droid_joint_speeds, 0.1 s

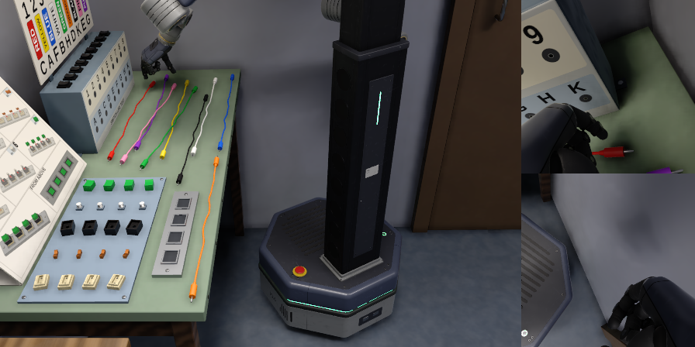R joints 73 -40 3 93 11 -52 -83, 72 -241 694, -50 0 -86, 86 0 -50, 9, tips 18 30 107, 18 65 108, 6 43 74, -10 40 66, -21 39 60. L joints 73 54 -111 81 18 -64 115, 475 401 827, 19 -17 -97, -29 -95 11, 53, tips 15 0 126, 15 -94 126, 6 -43 74, -10 -40 66, -21 -39 60. Torso joints 692. Base. Camera -1093 826 1531, 73 -37 -58, -47 -88 -4

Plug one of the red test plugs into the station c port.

[0.00, 0.00, 0.00, 0.00, 0.00, 0.00, 0.00, 0.90, 0.000, 0.000, 0.000, 0.000, 0.000, 0.000, 0.000, 0.000, 0.000, 0.000, 0.000, 0.000, 0.000, 0.000, 0.000, 0.16, 0.06, -0.17, 0.02, -0.18, 0.25, -0.14, 0.52, 0.000, 0.000, 0.000, 0.000, 0.029, -0.038, 0.000, 0.000, 0.000, 0.000, 0.000, 0.000, 0.000, 0.000, 0.000, 0.000, 0.000, 0.000, 0.00]
